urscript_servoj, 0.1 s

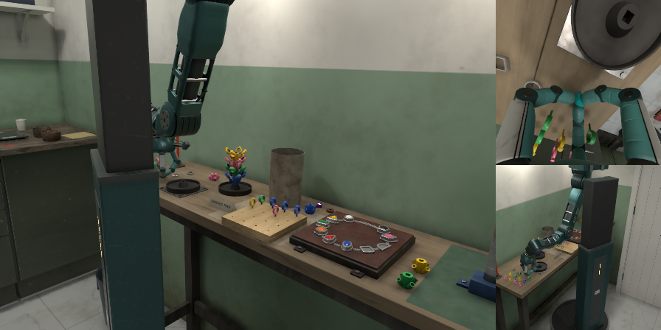R joints -102 19 76 -40 -90 -97, 60 423 870, 0 1 -100, -95 -31 -1, 13, tips 0 -14 136, 13 8 136, -12 7 136. Torso joints 791. Base. Camera -209 -783 1254, 43 86 -27, 90 -44 3
servoj([-1.7873, 0.3282, 1.3283, -0.7001, -1.5633, -1.6923])
rq_move(233)
set_thumb([0.000, -0.014, 0.136])
set_index([0.013, 0.008, 0.136])
set_middle([-0.012, 0.007, 0.136])
set_torso([0.791])
set_base([0.000, 0.000, 0.0000])

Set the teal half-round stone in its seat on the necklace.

servoj([-1.8263, 0.2015, 1.6162, -0.7624, -1.7117, -1.7030])
rq_move(240)
set_thumb([0.000, -0.012, 0.135])
set_index([0.011, 0.006, 0.134])
set_middle([-0.011, 0.006, 0.135])
set_base([0.000, 0.000, -0.0003])
